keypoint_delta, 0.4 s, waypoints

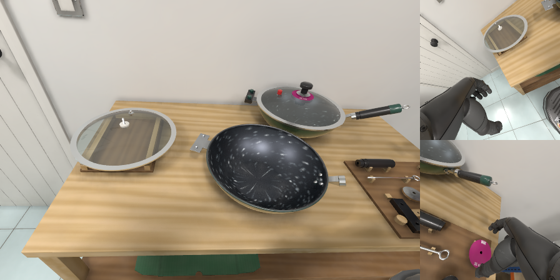R 716 376 435, -1 100 0, 13 0 99, 87, tips 15 -5 125, 24 98 126, 6 98 125, -10 40 66, -22 39 60. L -390 259 108, 5 97 -26, 16 -26 -95, 67, tips 15 -6 124, 21 -88 126, 4 -87 125, -12 -88 122, -27 -87 110. Base. Head -30 33. Camera 461, 4 64 77, 100 -6 0

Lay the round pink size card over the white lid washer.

R511533498500500496502500505t500500500i500500500m500500500r500500500l500500500 L500500500499501504501499495t500499500i500499500m500500500l499497498
